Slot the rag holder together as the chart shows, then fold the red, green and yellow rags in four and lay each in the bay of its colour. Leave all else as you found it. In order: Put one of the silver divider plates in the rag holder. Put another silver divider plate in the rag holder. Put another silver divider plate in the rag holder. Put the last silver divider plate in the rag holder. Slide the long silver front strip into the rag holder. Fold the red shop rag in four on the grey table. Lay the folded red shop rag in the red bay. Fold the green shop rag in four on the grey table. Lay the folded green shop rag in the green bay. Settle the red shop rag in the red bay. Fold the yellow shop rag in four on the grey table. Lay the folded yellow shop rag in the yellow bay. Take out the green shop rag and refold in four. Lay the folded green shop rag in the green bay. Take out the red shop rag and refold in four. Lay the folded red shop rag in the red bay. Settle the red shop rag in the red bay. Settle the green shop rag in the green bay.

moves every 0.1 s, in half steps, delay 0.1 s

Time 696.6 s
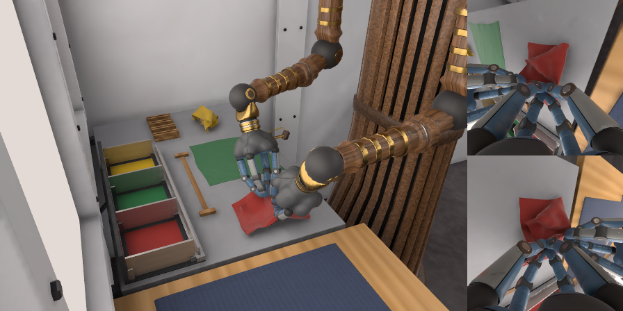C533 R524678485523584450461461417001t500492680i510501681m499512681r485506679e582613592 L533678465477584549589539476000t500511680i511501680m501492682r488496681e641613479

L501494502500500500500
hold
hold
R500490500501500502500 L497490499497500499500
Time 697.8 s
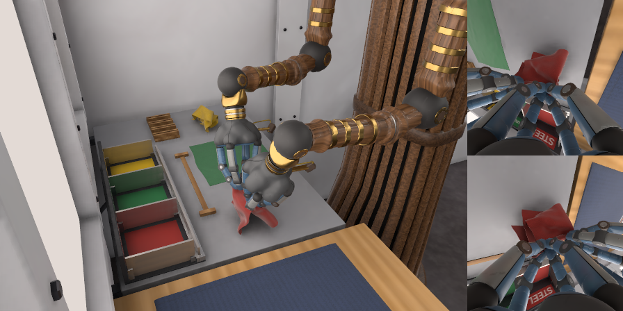C533 R500667475506589455462460416001t500492680i510501681m499512681r485506679e568612583 L508667456473589538585540466000t500511680i511501680m501492682r488496681e617612481

R408500468498504511500 L407500467490502510500
R406502469498502511500 L407502467491502508500e404476505
R405506468498502511500 L409506466493500507500e403470501
R406508469497502509500 L410508467494498509500e411466493
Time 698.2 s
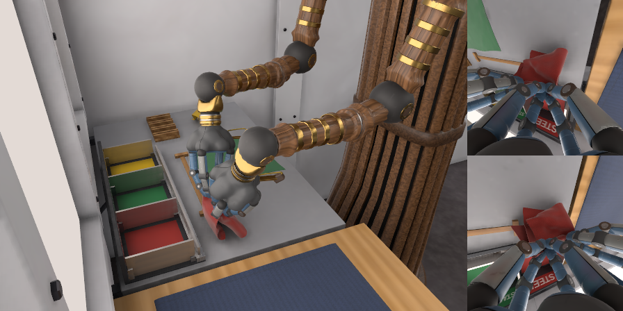C533 R479668467499589454464457417001t500492680i510501681m499512681r485506679e553609574 L487668448469588535582544462000t500511680i511501680m501492682r488496681e596606482

R410508472497502509500 L415508468494498509500e416464487
R423506475 L425506471e425464483
R432504479499502506500 L434504475495498503500e433466480
R436502481 L441502477e437462478
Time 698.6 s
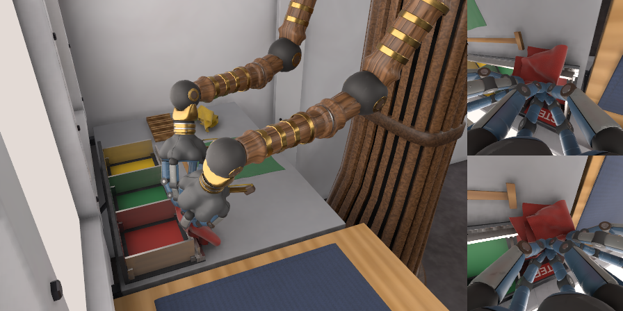C533 R462670461495588453465454418001t500492680i510501681m499512681r485506679e541604567 L469670441465588533580546462000t500511680i511501680m501492682r488496681e579599478

R439502481498500504500 L441502477497500502500
R439502481 L441504477
R439504481499502503500 L444504478497498502500
R452500487499502503500 L457502483
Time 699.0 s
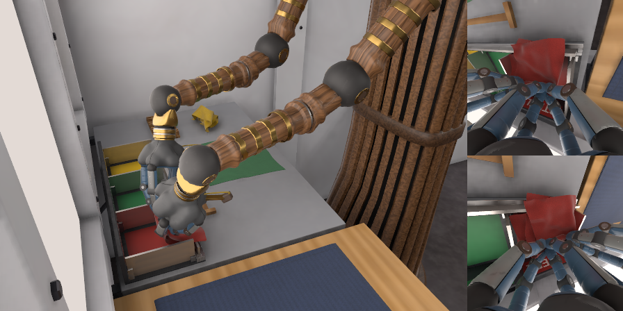C533 R448671456494588452466453419001t500492680i510501681m499512681r485506679e529598560 L455671436464588532580547461000t500511680i511501680m501492682r488496681e566589471

R471498493 L475500488
R487498499 L491498494
hold
R502498503
